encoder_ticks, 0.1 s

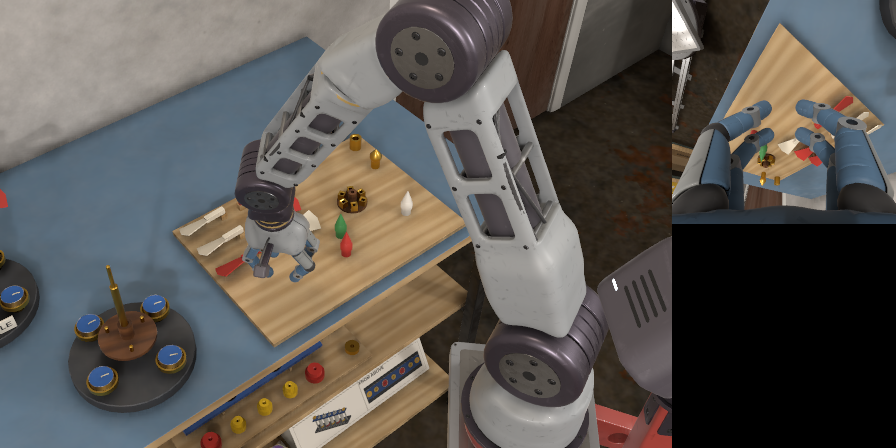R joints 23 20 129 -27 29 6, 663 -220 910, -2 -23 -97, 100 -10 1, 26, tips 18 -21 147, 18 21 146, -18 21 147, -18 -20 147. Torso joints 390. Camera 484 620 1906, 8 -68 -73, -99 -12 0
2312,2274,3515,1744,2382,2112,26,18,-21,147,18,21,146,-18,21,147,-18,-20,147,390

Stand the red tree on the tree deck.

2395,2286,3505,1766,2389,2117,26,18,-21,147,18,21,146,-18,21,147,-18,-21,147,390
